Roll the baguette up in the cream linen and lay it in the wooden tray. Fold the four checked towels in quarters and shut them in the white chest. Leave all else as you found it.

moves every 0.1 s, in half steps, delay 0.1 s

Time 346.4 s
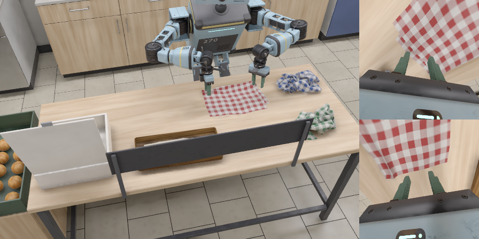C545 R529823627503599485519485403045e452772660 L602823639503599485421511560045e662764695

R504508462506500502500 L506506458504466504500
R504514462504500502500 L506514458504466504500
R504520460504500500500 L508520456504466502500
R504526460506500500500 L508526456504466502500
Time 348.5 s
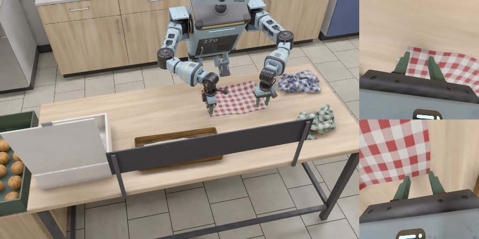C545 R531839607500600500519500402045e469779655 L605839615500600500402500481045e642775683

R500514502 L500516500
R500508500 L500510500
R500506500 L500506500
R500504500
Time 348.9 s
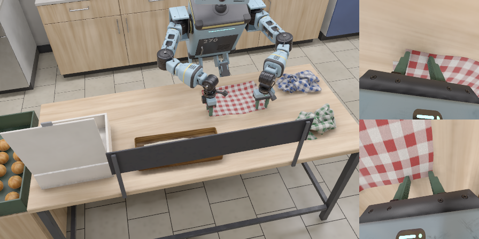C545 R531843608500600500519500402045e468781655 L604843615500600500402500481045e641777682

L500504500
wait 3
R500504500
hold
hold
R500504498500500500490 L500504502500500500490
R498504498500500500490 L500504502500500500490
R498504500500500500490 L500504502500500500490
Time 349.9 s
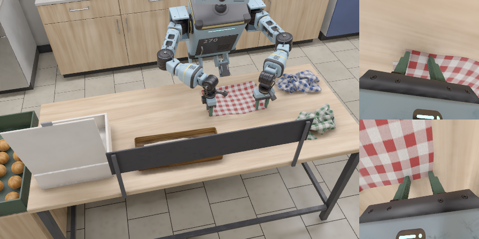C545 R531844608500600500519500402044e468781655 L604843615500600500402500481042e641777682

R496504500500500500493 L500504502500500500493
hold
R498504498
hold
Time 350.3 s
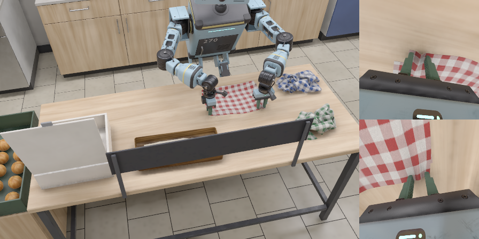C545 R530844608500600500520500402028e468781655 L604843615500600499402500481028e642777683

R498504498500502500492 L502504500502500500492
L502504502
R496504498500500500492 L500504502500500500492
L500504502
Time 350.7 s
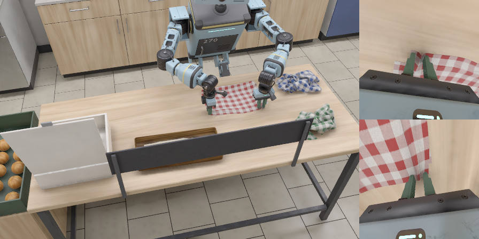C545 R530844608500600500519500402020e468782655 L604843615500600500402500481020e642777682

R496504498500500500494 L502504502500500500494
R494504498500500502494 L502504504502500500494
hold
hold
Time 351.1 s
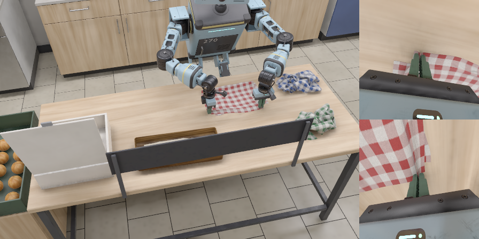C545 R530844608500600500519500402003e468782655 L604843616499600500402499481004e642777683

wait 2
R496500498 L502502502500500498495
R498496500 L500498502
R502490500 L500492500
R504482500498500500500 L498484502
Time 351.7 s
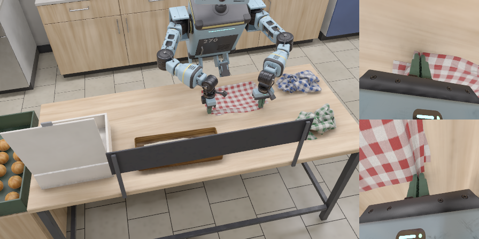C545 R530843608500600500519500402003e468781655 L603843616500600500402499481003e642777683

R504474506494500500500 L498474508496502498500
R501466514490500499500 L497464516490506497500
R501454524488500497500 L497448526486508497500e539458518
R498444532488500497500 L496436534488508497500
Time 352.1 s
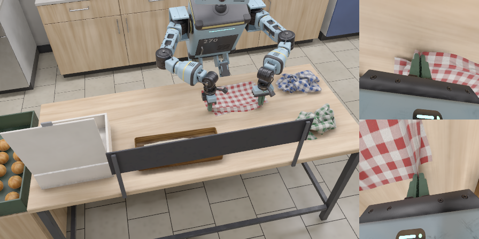C545 R531838609500600496519496402003e466779655 L603838617501600496401500483003e645774684

R496438540488500497500 L494428540488506497500
R498438542488500497500e465466512 L494430544488506497500
R498444540488500497500 L494434542488508495500
R496450536488500497500 L494440538490508495500
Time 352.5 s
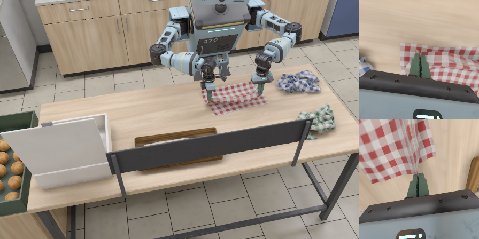C545 R530825617503599486519486403003e458773658 L602823625503599486401501488003e655764690

R497462526488500497500 L494454528490508497500
R497474516490500497500 L497470516490508497500
R500488508494500500500 L500486506492504498500
hold
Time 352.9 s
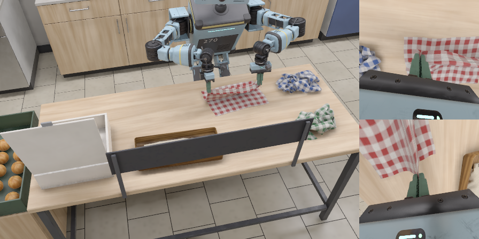C545 R530816623505597477519477405003e453769660 L601813632504597478400503494003e659759694

L500500500
hold
hold
hold
R502486502494500498500 L500486504496504498500
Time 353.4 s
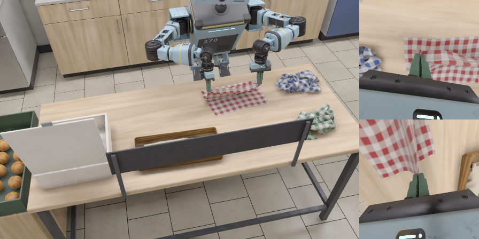C545 R530816623504597476519476405003e453769660 L601812632505597476400503494003e659758694

R502468506490500497500 L499470510490508495500e507476512
R499444512488500497500 L499446518488508495500
R499428516488500497500e492464508 L497426526488508495500
R499414516488500499500e495454510 L497412526488508495500
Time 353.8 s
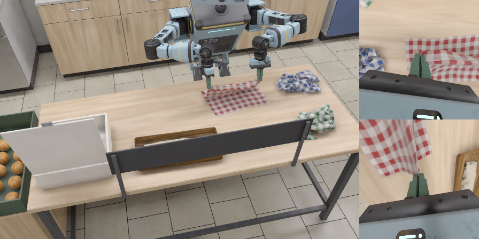C545 R530809624506595471518470406003e452766661 L601806634506595470400506498003e661754696

R499408516488500499500e495456510 L497406524488508495500
R501412514488500497500e499458510 L497410520490508493500
R500412508488500497500 L499412512490506493500
R502416498488500497500 L500418502488504495500
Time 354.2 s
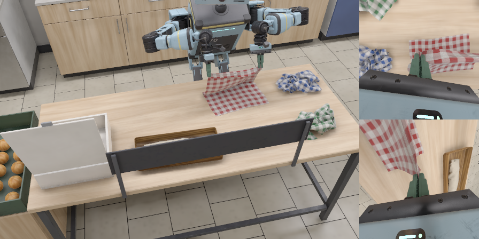C545 R530790628508592462518461410003e451757663 L600786639508592462401510503003e662745701

R503426490490500499500 L502426492490502497500
R505426482490500499500 L505426480490500497500e487468509
R503426474490500497500 L503426474490500497500e484468507
R506426468488500497500 L506426468490500497500e480472503
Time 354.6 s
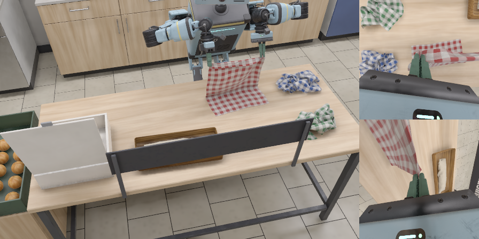C545 R530775627508589455517454413003e453749664 L601771638509589455401512504003e660737704

R506428464488500497500 L506428464490500497500e478474501
R508430460490500497500 L508432460488500497500
R508434458490500497500 L508434458488500497500
R508438458488500499500 L508438458490500497500
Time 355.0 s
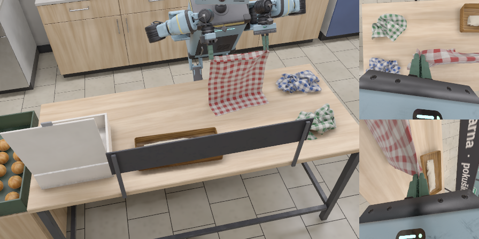C545 R532759620510585448516447417003e457743665 L602755631510585449401514503003e655732704

R506442458488500499500e524472505 L508442460490500497500
R508444456490500497500 L510446456490500499500
R509446452490500497500 L511446453490500499500
R511446447490500497500 L511446447490500497500
